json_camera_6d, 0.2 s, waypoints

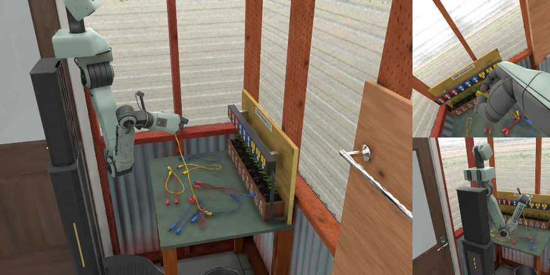R -120 -71 1608, 27 1 96, 94 19 -27, 0, tips 23 42 129, 24 67 132, 8 54 76, -13 52 68. Base. Camera 1121, -2 -89 -45
{"arm": {"position": [-0.120, -0.071, 1.608], "rotation": [0.188, -0.981, -0.040, 0.944, 0.192, -0.270], "gripper": 0.000, "thumb": [0.023, 0.042, 0.129], "index": [0.024, 0.067, 0.132], "middle": [0.008, 0.054, 0.076], "ring": [-0.013, 0.052, 0.068]}, "base": [0.000, 0.000, 0.000]}

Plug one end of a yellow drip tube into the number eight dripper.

{"arm": {"position": [-0.127, -0.116, 1.584], "rotation": [0.128, -0.986, -0.103, 0.964, 0.148, -0.222], "gripper": 0.000, "thumb": [0.026, 0.065, 0.115], "index": [0.030, 0.044, 0.115], "middle": [0.008, 0.054, 0.076], "ring": [-0.013, 0.052, 0.068]}, "base": [0.000, 0.000, 0.000]}
